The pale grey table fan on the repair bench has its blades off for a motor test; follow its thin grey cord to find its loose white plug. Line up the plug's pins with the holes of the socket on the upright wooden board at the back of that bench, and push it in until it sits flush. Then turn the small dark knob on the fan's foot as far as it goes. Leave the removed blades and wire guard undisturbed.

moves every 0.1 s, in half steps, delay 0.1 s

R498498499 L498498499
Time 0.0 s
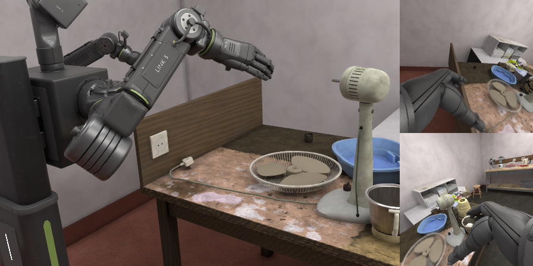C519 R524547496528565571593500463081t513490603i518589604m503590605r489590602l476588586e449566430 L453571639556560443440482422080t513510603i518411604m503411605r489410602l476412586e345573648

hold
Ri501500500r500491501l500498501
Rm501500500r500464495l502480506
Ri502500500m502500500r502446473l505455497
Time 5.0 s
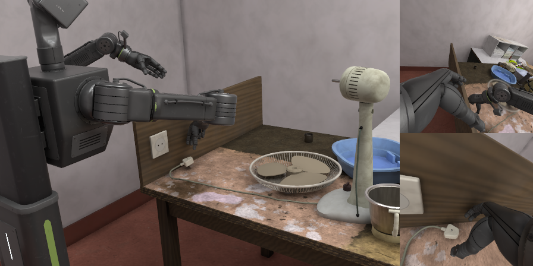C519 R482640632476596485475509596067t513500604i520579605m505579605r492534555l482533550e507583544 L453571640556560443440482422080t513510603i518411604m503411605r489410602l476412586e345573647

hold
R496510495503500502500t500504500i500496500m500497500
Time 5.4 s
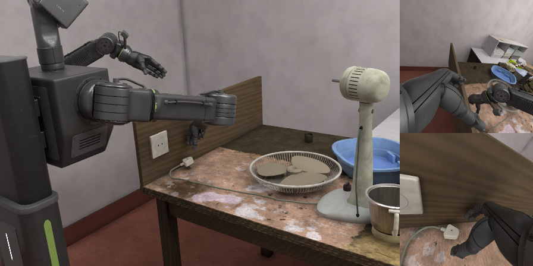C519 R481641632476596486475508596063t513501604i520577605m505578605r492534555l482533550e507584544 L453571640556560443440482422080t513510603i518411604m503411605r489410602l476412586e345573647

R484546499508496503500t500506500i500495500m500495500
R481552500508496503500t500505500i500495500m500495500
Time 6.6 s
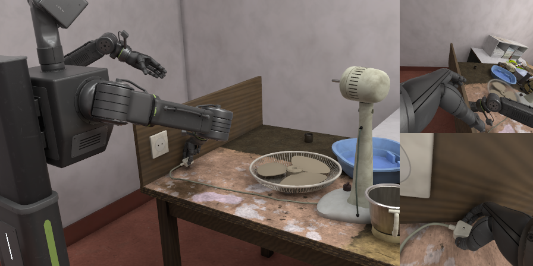C519 R476656633474596491472501596030t513517604i520559605m505560605r492534555l482533550e503594544 L453571640556560443440482422080t513510603i518411604m503411605r489410602l476412586e345573647

Ri500501500m500495500
Rt500509499i500495499m500496499
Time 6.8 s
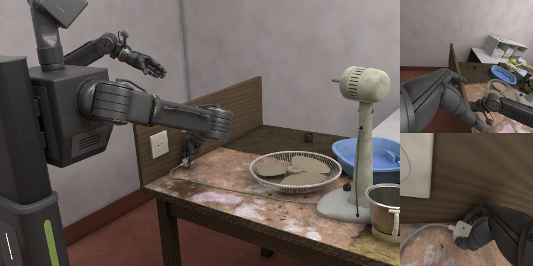C519 R476656633474596491472501596030t513516605i520559606m505557606r492534555l482533550e503594544 L453571640556560443440482422080t513510603i518411604m503411605r489410602l476412586e345573647

Rt502529491i498486496m500489495r500500498l500500499
Rt505544480i497478492m499482490l500500498
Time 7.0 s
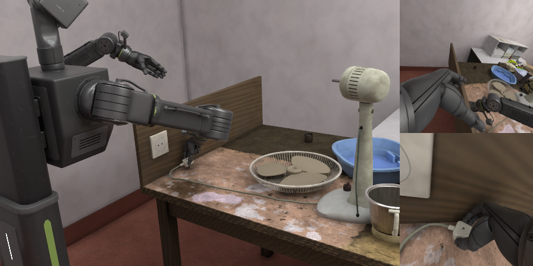C519 R476656633474596491472501596028t513517605i520558605m505556606r492534555l482533550e503594544 L453571640556560443440482422080t513510603i518411604m503411605r489410602l476412586e345573647

Rt506546475i497476490m499479488r500500497
Ri497474490m499477488l501500498
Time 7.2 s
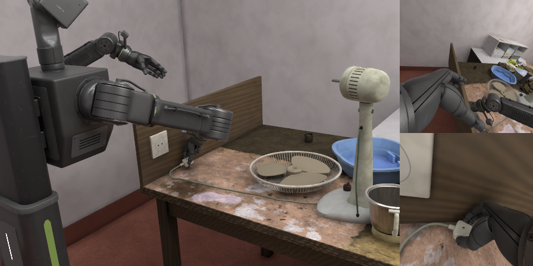C519 R476656633474596491472501596025t513520604i519558605m504556605r492534554l482533548e503594544 L453571640556560443440482422080t513510603i518411604m503411605r489410602l476412586e345573647

Ri498474489r500500498l501500498
R498496496r500500498
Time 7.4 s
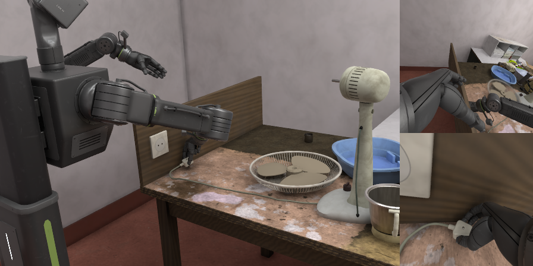C519 R476656633474596491472501596024t512520604i522557605m505556605r492534553l483533547e503594544 L453571640556560443440482422080t513510603i518411604m503411605r489410602l476412586e345573647

Rt507545474r500500498l500500498
hold
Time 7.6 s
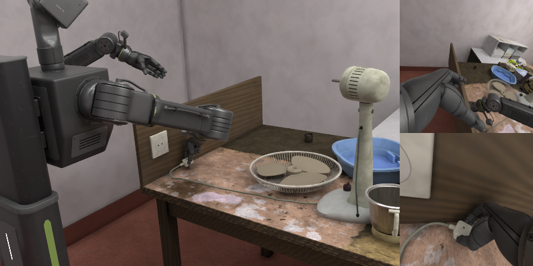C519 R476656633474596491472501596024t513520604i514557605m504556605r492534551l483533546e503594544 L453571640556560443440482422080t513510603i518411604m503411605r489410602l476412586e345573647

Ri503474489r500500498l500500498
hold
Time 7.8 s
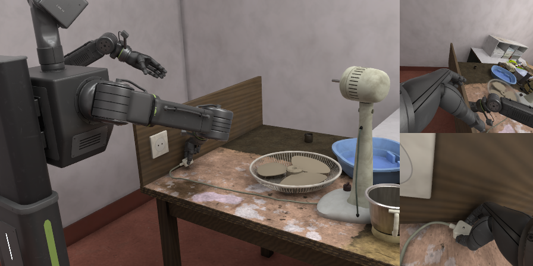C519 R476656633474596491472501596024t514520604i514557605m504555605r492534551l482533545e503594544 L453571640556560443440482422080t513510603i518411604m503411605r489410602l476412586e345573648

hold
Rt504544475r500501498l501499501
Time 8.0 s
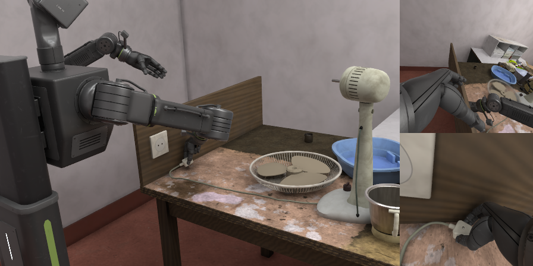C519 R476656633474596491472501596024t514520604i517557605m505556605r492534549l482533544e503594544 L453571640556560443440482422080t513510603i518411604m503411605r489410602l476412586e345573648

hold
hold
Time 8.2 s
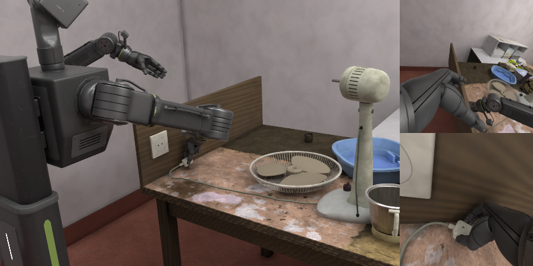C519 R476656633474596491472501596024t513520604i517557605m505556605r492534549l483533545e503594544 L453571640556560443440482422080t513510603i518411604m503411605r489410602l476412586e345573648

Rt505544475
hold
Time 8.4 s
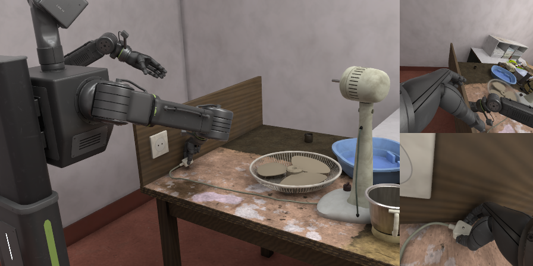C519 R476656633474596491472501596024t513520604i517557605m505556605r492534548l483532545e503594544 L453571640556560443440482422080t513510603i518411604m503411605r489410602l476412586e345573648

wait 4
R504486493
R510474488e514482490
R517456477504500498500e525472476
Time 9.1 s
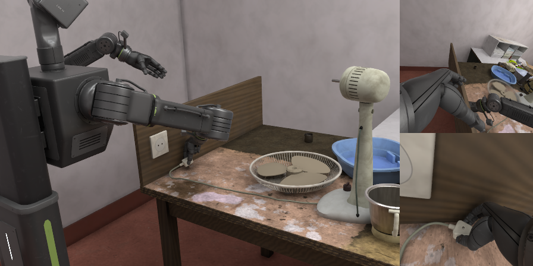C519 R476656633474596491472501596024t513520604i517557605m505556605r492534548l483532545e503594543 L453571640556560443440482422080t513510603i518411604m503411605r489410602l476412586e345573647

R521446471509498494500e533466464
R520448468518496487500
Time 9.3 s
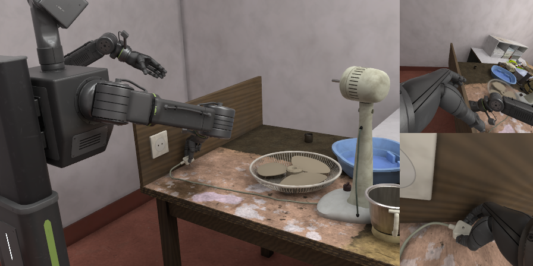C519 R478653631474596492472501596024t513520604i517557605m505556605r492534548l483532545e505591542 L453571640556560443440482422080t513510603i518411604m503411605r489410602l476412586e345573647

R518460469527494480500
R511472471534492477500
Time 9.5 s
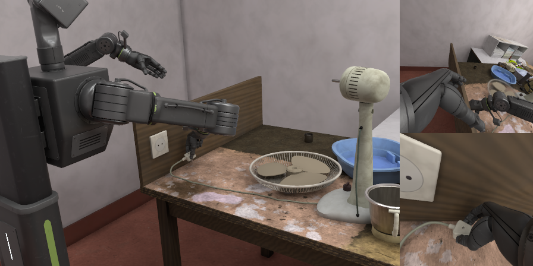C519 R480648629477597496471498596024t513520604i517557605m505556605r492534548l483532545e508588538 L453571640556560443440482422080t513510603i518411604m503411605r489410602l476412586e345573647

R507476474538490477500
R501478477540488478500
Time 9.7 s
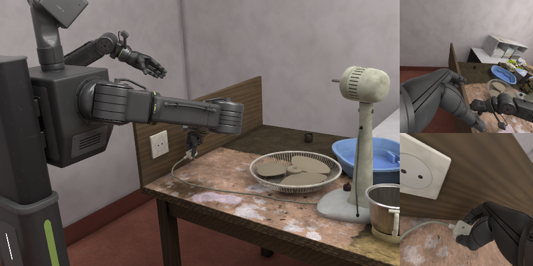C519 R481646627484599504469491595024t513520604i517557605m505556605r492534548l483532545e511587533 L453571640556560443440482422080t513510603i518411604m503411605r489410602l476412586e345573647

R499482476540488478500
R496484476540486478500
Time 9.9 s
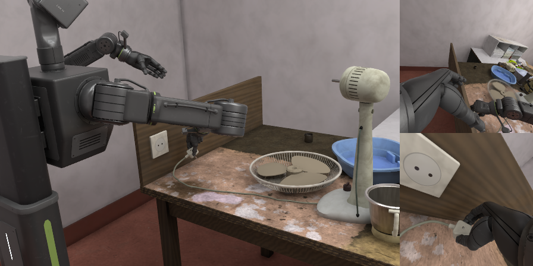C519 R482644626491598515465482592024t513520604i517557605m505556605r492534548l483532545e512587528 L453571640556560443440482422080t513510603i518411604m503411605r489410602l476412586e345573647

R496486476539484480500
R495490475541482481500
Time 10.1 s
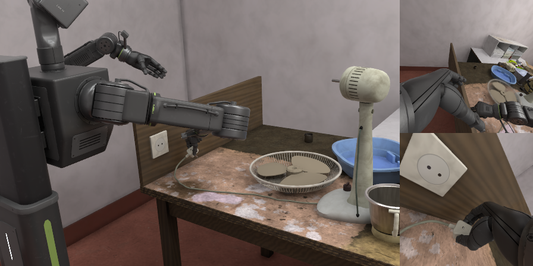C519 R482643624496596527460474588024t513520604i517557605m505556605r492534548l483532545e513588523 L453571640556560443440482422080t513510603i518411604m503411605r489410602l476412586e345573647

R496494473540482483500
R495498471540480483500
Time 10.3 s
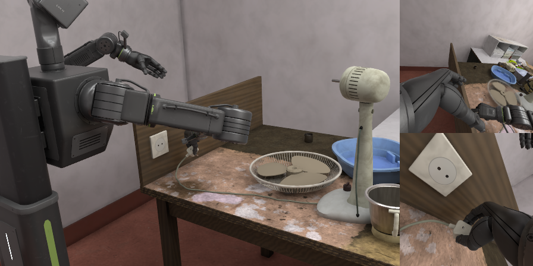C519 R482641623500593538454467582024t514520604i517557605m505556605r492534548l483532545e514589519 L453571640556560443440482422080t513510603i518411604m503411605r489410602l476412586e345573647

R494500472538480482500
R491502473538478482500
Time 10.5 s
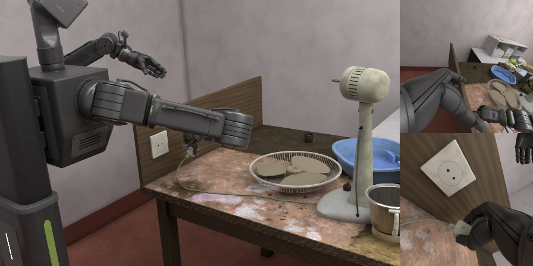C519 R482641621502588548448460575024t514520604i517557605m505555605r492534548l483532545e514590514 L453571640556560443440482422080t513510603i518411604m503411605r489410602l476412586e345573648

R489502476535474482500
R489502476533472481500
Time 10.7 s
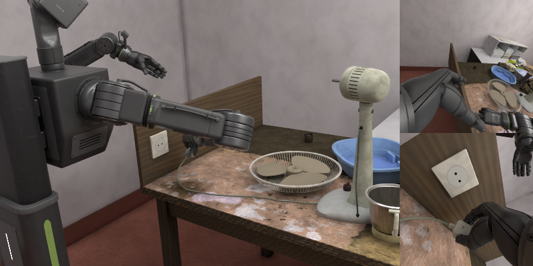C519 R481641619504581558441455567024t514520604i517557605m505555605r492534548l483532545e514590512 L453571640556560443440482422080t513510603i518411604m503411605r489410602l476412586e345573648

R490500475531470482500
R488498474528468482500
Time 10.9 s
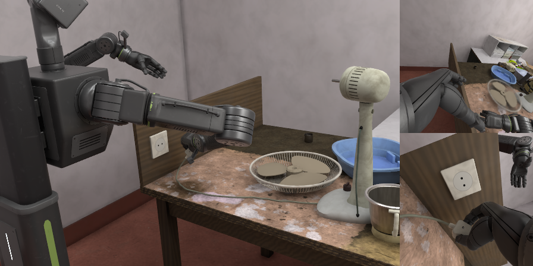C519 R481641618503575566434452558024t515520604i517557605m505555605r492534548l483532545e516586512 L453571640556560443440482422080t513510603i518411604m503411605r489410602l476412586e345573647

R490496475525464483500
R489494476524462482500
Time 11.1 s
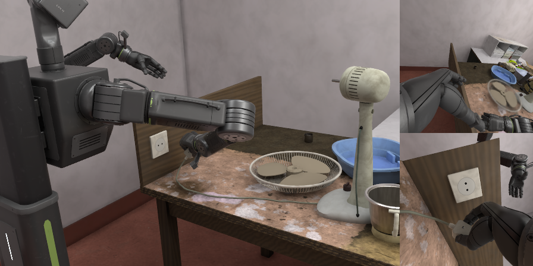C519 R480641616501568573427451547024t515520604i517557605m505555605r492534548l483532545e516583513 L453571640556560443440482422080t513510603i518411604m503411605r489410602l476412586e345573647

R491494477522460481500
R491494477519460481500
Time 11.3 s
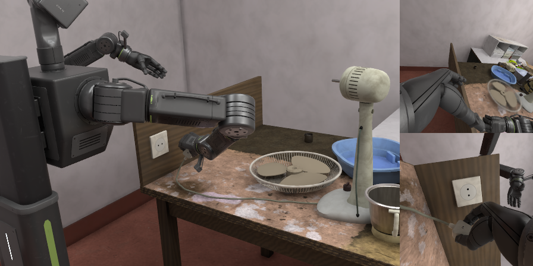C519 R479640614496563578420452535024t515520604i517557605m505555605r492534548l483532545e517580515 L453571640556560443440482422080t513510603i518411604m503411605r489410602l476412586e345573647

R492492479516460482500
R492492479515460481500
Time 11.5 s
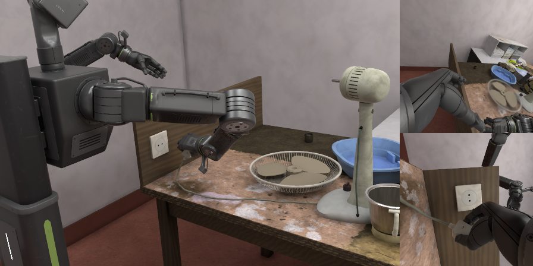C519 R478639612491558581414455523024t515520604i517557605m505555605r492534548l483532545e517577516 L453571640556560443440482422080t513510603i518411604m503411605r489410602l476412586e345573647

R493492481515458481500e499484521
R493490481514456483500e498490518
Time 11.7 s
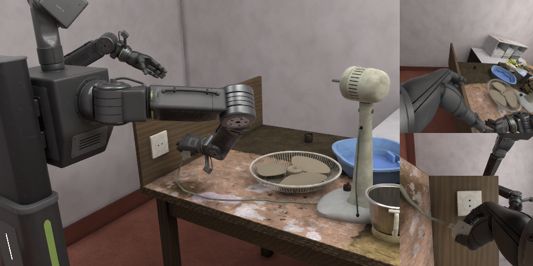C519 R477639611484555582410459510024t515520604i517557605m505555605r492534548l483532545e517575518 L453571640556560443440482422080t513510603i518411604m503411605r489410602l476412586e345573647

R495490482512456481500e498494515
R495488482509456482500
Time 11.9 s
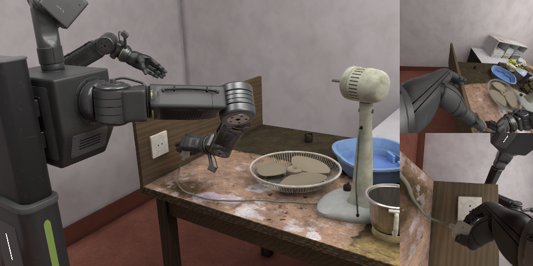C519 R476638609477553582407463497024t515520604i517557605m505555605r492534548l483532545e517574520 L453571640556560443440482422080t513510603i518411604m503411605r489410602l476412586e345573648

R494488484509458482500
R492488483509458482500e495488526
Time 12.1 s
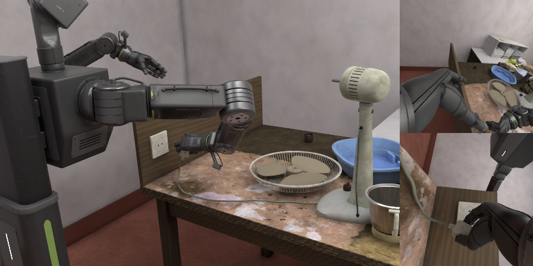C519 R476637608469551580406468484024t515520604i517557605m505555605r492534548l483532545e517573521 L453571640556560443440482422080t513510603i518411604m503411605r489410602l476412586e345573648

R491488485507456481500e494486532
R488488490507456481500e492484535
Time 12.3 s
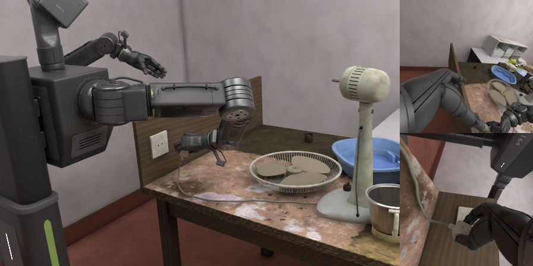C519 R475636606462551577408474472024t515520604i517557605m505555605r492534548l483532545e517572523 L453571640556560443440482422080t513510603i518411604m503411605r489410602l476412586e345573647

R485488493506456483500e489486543
R483486496506456483500e489492540
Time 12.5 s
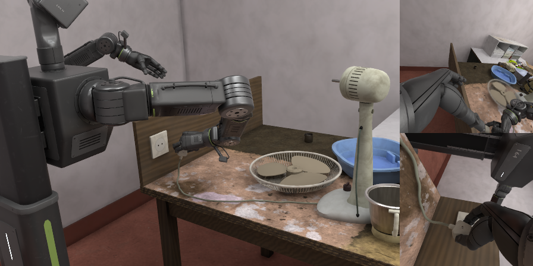C519 R474635605455551573411480460024t515520604i517557605m505555605r492534548l483532545e516571526 L453571640556560443440482422080t513510603i518411604m503411605r489410602l476412586e345573647

R483484496506456483500
R481484497506456483500
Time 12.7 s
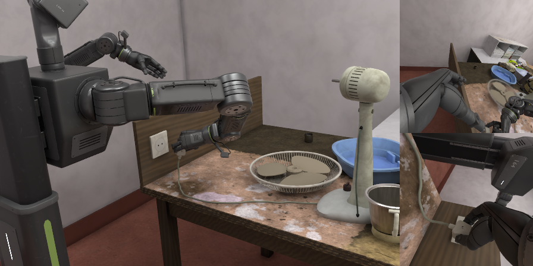C519 R472634605449552568416485448024t515520604i517557605m505555605r492534548l483532545e515570529 L453571640556560443440482422080t513510603i518411604m503411605r489410602l476412586e345573647

R479486499506458483500
R481488500505462484500
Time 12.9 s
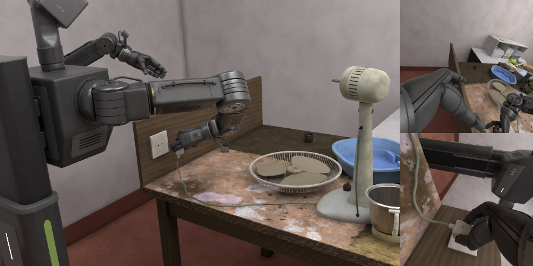C519 R471633604443554562423490437024t515520604i517557605m505555605r492534548l483532545e514568532 L453571640556560443440482422080t513510603i518411604m503411605r489410602l476412586e345573647

R484488499503468488500
R489492498501480491500
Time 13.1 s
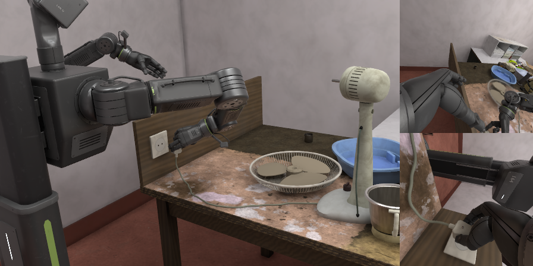C519 R469632604439555556430495429024t515520604i517557605m505555605r492534548l483532545e513567536 L453571640556560443440482422080t513510603i518411604m503411605r489410602l476412586e345573647

R494494498500490496500
hold
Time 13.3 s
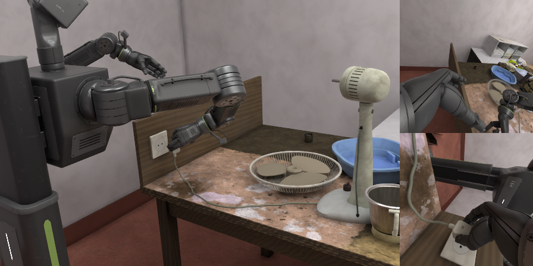C519 R468631604436557552436497424024t515520604i517557605m505555605r492534548l483532545e512566538 L453571640556560443440482422080t513510603i518411604m503411605r489410602l476412586e345573647

hold
hold
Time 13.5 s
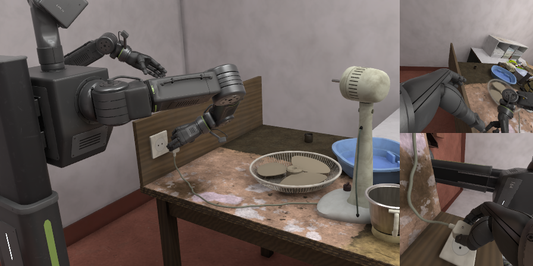C519 R468631604436557551437497423024t515520604i517557605m505555605r492534548l483532545e512565539 L453571640556560443440482422080t513510603i518411604m503411605r489410602l476412586e345573647

R493498503502498497500
R486498507504498493500
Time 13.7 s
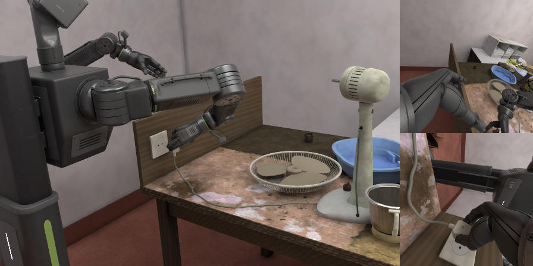C519 R468631604436557551437497423024t515520604i517557605m505555605r492534548l483532545e512565539 L453571640556560443440482422080t513510603i518411604m503411605r489410602l476412586e345573647

R474496514505496489500
R468496517506496487500
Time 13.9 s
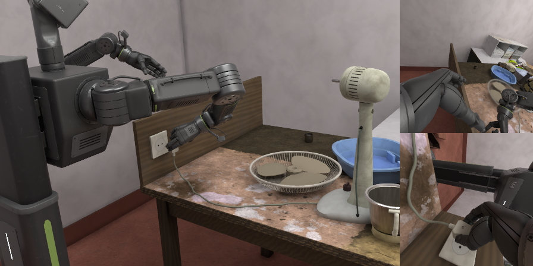C519 R466631605437558551437500422024t515520604i517557605m505555605r492534548l483532545e511565539 L453571640556560443440482422080t513510603i518411604m503411605r489410602l476412586e345573647

R469496518
R473498516503498495500
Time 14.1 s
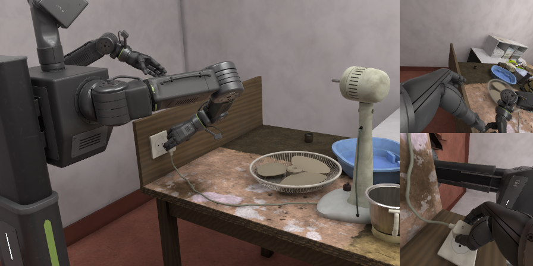C519 R464631607438560551438503421024t515520604i517557605m505555605r492534548l483532545e510564541 L453571640556560443440482422080t513510603i518411604m503411605r489410602l476412586e345573647

R481498511
R487498509
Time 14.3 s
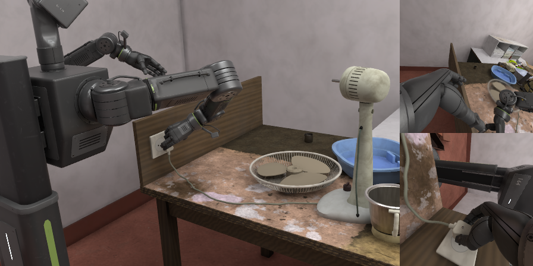C519 R461631609438560551439505421024t515520604i517557605m505555605r492534548l483532545e510563543 L453571640556560443440482422080t513510603i518411604m503411605r489410602l476412586e345573647

R491498506
R491498506
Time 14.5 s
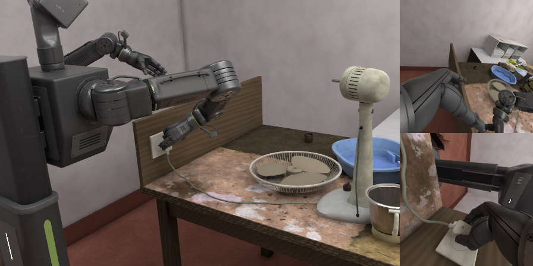C519 R460631609439560551439505421024t515520604i517557605m505555605r492534548l483532545e509564544 L453571640556560443440482422080t513510603i518411604m503411605r489410602l476412586e345573647

R491498504
R492498502
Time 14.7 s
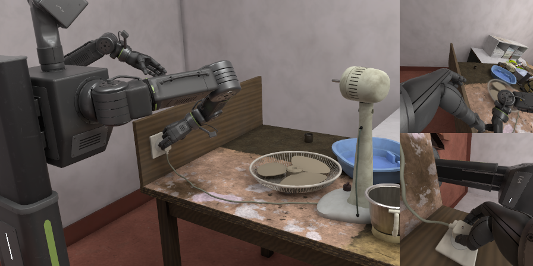C519 R460631610439560551439505421024t515520604i517557605m505555605r492534548l483532545e509564544 L453571640556560443440482422080t513510603i518411604m503411605r489410602l476412586e345573647

hold
hold
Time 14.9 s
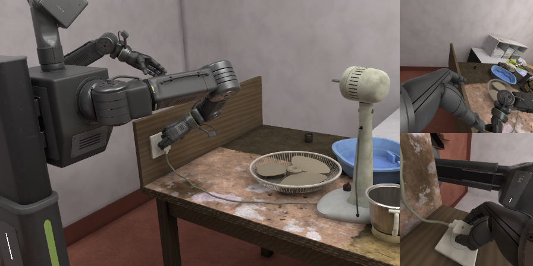C519 R459631610439560551439505421024t515520604i517557605m505555605r492534548l483532545e508564545 L453571640556560443440482422080t513510603i518411604m503411605r489410602l476412586e345573647

R498500499
hold
